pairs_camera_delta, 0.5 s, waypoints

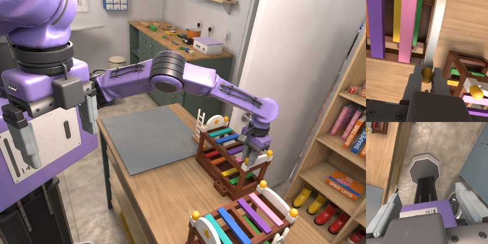R -190 29 383, -10 84 54, -49 43 -76, 94. L 239 138 879, -9 84 54, 52 50 -69, 20. Base. Camera 793, 10 -84 -54

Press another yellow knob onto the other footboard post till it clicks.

R: position x=+0 y=+0 z=+0 | L: position x=-1 y=+7 z=+4 rotation rx=+0.0 ry=+0.0 rz=+0.0 grip=+15 | base forward=+0 left=+0 turn_left=+0.0
